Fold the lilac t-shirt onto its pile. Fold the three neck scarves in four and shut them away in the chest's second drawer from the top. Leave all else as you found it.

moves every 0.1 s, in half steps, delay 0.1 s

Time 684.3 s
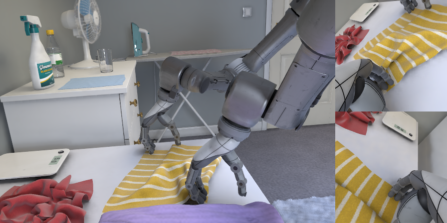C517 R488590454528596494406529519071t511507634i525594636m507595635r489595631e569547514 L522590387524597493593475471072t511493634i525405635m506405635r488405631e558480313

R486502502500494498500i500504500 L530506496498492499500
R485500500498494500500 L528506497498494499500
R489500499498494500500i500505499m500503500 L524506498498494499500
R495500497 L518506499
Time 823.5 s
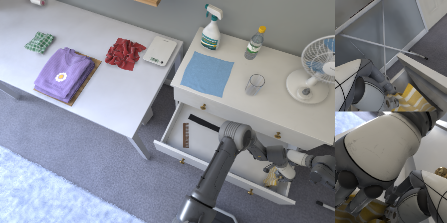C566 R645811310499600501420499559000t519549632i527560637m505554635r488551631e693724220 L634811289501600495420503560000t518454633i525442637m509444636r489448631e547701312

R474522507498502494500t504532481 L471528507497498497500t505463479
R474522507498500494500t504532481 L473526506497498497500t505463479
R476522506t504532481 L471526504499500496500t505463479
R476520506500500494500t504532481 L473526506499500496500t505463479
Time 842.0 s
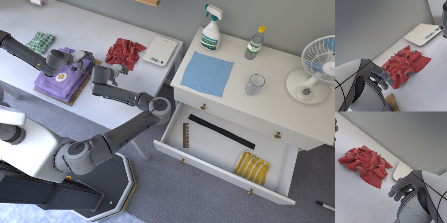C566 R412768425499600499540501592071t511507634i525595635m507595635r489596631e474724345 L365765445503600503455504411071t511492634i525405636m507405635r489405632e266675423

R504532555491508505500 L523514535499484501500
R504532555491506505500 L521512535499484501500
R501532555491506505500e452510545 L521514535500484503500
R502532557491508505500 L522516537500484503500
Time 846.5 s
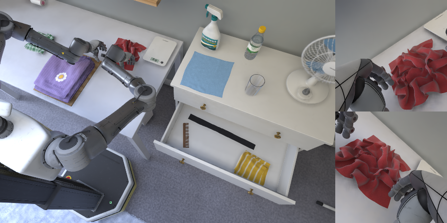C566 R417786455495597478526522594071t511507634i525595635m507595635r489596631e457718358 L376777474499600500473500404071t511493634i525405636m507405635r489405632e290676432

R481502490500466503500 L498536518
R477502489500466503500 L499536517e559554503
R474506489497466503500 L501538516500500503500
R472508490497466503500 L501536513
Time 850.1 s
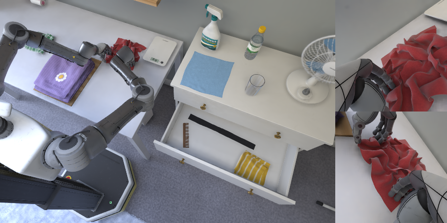C566 R420797458505597475482525595072t511507634i525595635m507595636r489596631e455720360 L378797485500600500473500404049t513483634i525417636m507419635r489418632e297692432

Lt501496500i500506500m500505500r500506499
L498508489t501495500i500506500m500505500r500506500
Ri500503499m500500499 L498508489t501495500i500507500m500505500
L498508489t501495500i500507500m500505500r500505500
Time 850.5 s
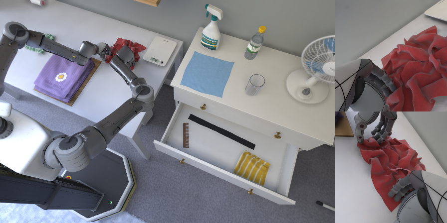C566 R420797458505597475482525595072t511507634i525595636m506595636r489596631e455720359 L379797486500600500472500404037t514478634i525425636m507426635r489426631e297692432

L498510489t501495500i500507500m500505500r500505500
Ri500502500 Lt501495500i500507500m500505500r500505500
L498508486t501495500i500507499m500505500r500505500
Lt501495500i500507499m500505500r500505500
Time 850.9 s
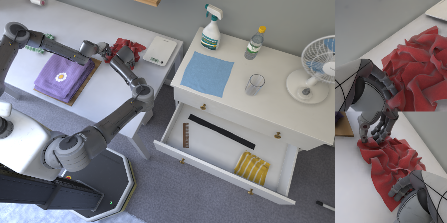C566 R420797458505597475482525595072t511507634i525595635m506595635r489596631e455720359 L379797487500600500473500404023t515472634i525434636m507432635r489432631e297693432

Lt501495500i500506500m500505500r500505500
L497510481t501495500i500504500m500505500r500505500
Lt501495500i500505500m500505500r500505500
Lt501495500i500506500m500505500r500505500
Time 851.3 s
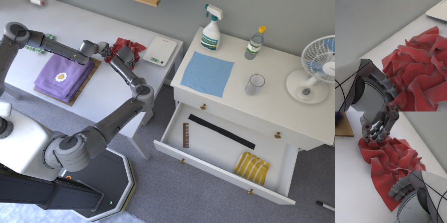C566 R420797458505597475482525595072t511507634i525595635m506595635r489596631e455720359 L379796487500600500473500404010t516466634i525441636m507439636r489439631e297693432

Lt501495500i500506500m500506500r500505500
Lt501495500i499505499m500506500r500506500
Lt501495500m500506500r500505500
Lt501494500
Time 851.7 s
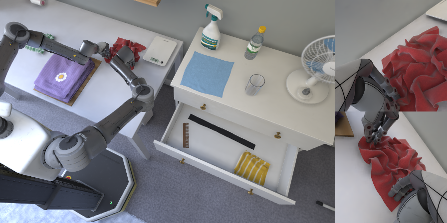C566 R420797458505597475482525595072t511507634i525595635m506595635r489596631e455720359 L379797487500600500473500404000t517461635i525447635m507445636r489445632e297693432

L498510483t501493499
Lt501492499
Lt501489497i499505498m500502498
Lt503474490i496514494m499507496
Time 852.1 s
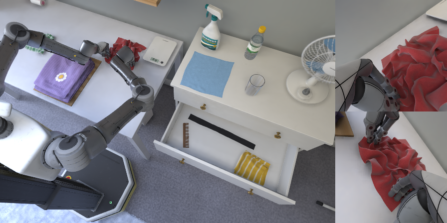C566 R420797458505597475482525595072t511507634i525595635m506595635r489596631e455720359 L379797487500600500473500404000t517459636i525445636m507449636r489449632e298693432

Lt505461480i493523489m499511494
Lt506457475i492526486m499511493
R446494473i499501500 L498504480t506458476
R451494469498488504500 L497498479t506460477i491526487
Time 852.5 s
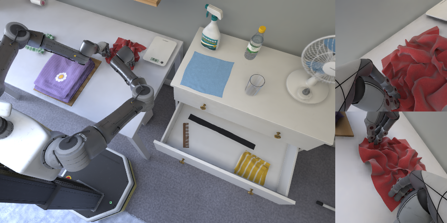C566 R420797458505597475482525595072t511507634i525595635m506595635r489596631e455720359 L379797487500600500473500404000t518455634i527444636m505455632r489449631e298693432

R455496462e460508525 L497488479t505461477m500505497
R459498457498490504500 L497482479t505461477
R463498455 L498478477t505462478
R466498456497492503500i501498500 L500478476t505462478e551508497
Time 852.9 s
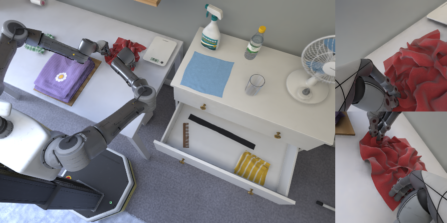C566 R421797455505597476482525595073t511507634i524597635m506595635r489596631e458719357 L379792487500600501473500404000t518453634i528443637m506457631r489449632e296689432

R467500454496494501500 L500478479t505462477e554504497
R469500456497494500500 L498478480t505462478
R474500459499496501500i500498501 L497480476t505462478
R477502459497496503500i500498501 L498484467497504503500t505462478
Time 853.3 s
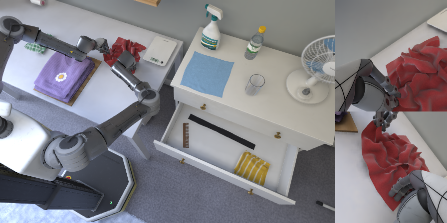C566 R423797450505597476484525596072t511507634i525596635m506595635r489596631e462720353 L380785486500600500473500404000t518453634i528443637m506457631r489449632e296683432

R480502459496498501500 L498486464t505462478i490528486
R483502459496498501500 L499488466500504503500t505462478
R484504461496498501500 L499488469t505462478
R487504461496498501500 L499486469499504501500t505462478
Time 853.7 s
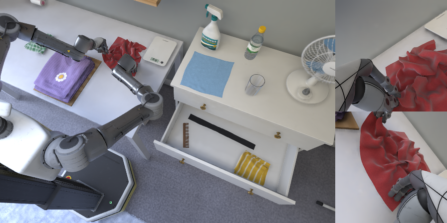C566 R424797444504597476487524596072t511507634i525595636m506595635r489596631e466721349 L380780481500600501471501404000t518453634i528443637m506457631r489449632e294680432

R487504461496500501500 L499486469t505462478
R489506461497500500500 L497486470499504501500t505462478
R492506464497500500500 L499486472t505462478e543506500
R493506466496502501500e480506520 L499486472500504503500t505462478e545508500
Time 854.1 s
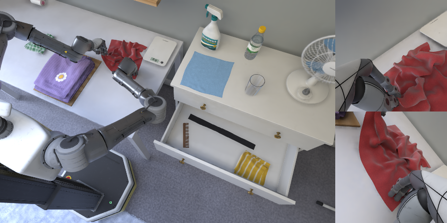C566 R426797439503597476490524596072t511507634i525595636m506595635r489596631e469722345 L381776476500600500468501405000t518453634i528443637m506457631r489449632e292677432

R498506464496502501500 L500484470t505462478
R499506466496502498500 L499486472499504501500t505462478
R497506470496502498500i500498499 L498488477t505462478
R497508476 L497492481500502503500t505462478
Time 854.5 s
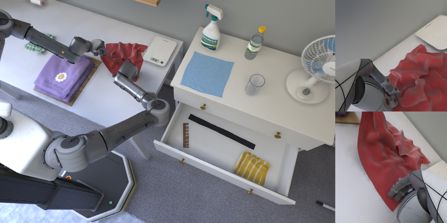C566 R427797433502597476493524597071t511507634i525595636m506595635r489596631e473722340 L381771469501600500465501406000t518452634i528443637m506457631r489449632e291672431

R495506483497500500500 L496498487t505462478
Ri500501500 Lt505462478
L496504496499500501500t505462478
Ri500501501m500501501 Lt505462478
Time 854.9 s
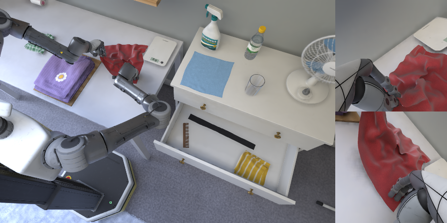C566 R427797431502597476493525597071t511507634i525593635m506595635r489596631e474722339 L382770468500600501464501407000t518452634i528443637m506457631r489449632e291671431

Ri500501501 Lt505462478
Lt505462478
Ri500502500 Lt505462478
L495506497t505462478
Ri500503500 Lt505462478
